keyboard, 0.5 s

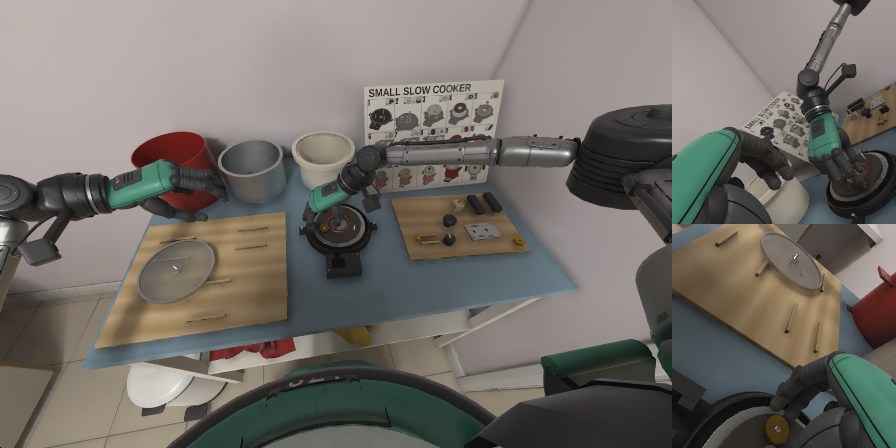R -24 460 355, 1 100 0, -100 1 -6, 29, tips 15 26 124, 24 69 126, 6 69 126, -10 40 66, -21 39 59. L -236 315 290, 51 81 28, -72 58 -38, 46, tips 15 -16 125, 24 -77 125, 6 -77 125, -10 -40 66, -21 -39 60. Base. Head -9 48. Camera 513, 1 79 62, 100 -1 0

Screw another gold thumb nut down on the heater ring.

R> r1 w1 q23
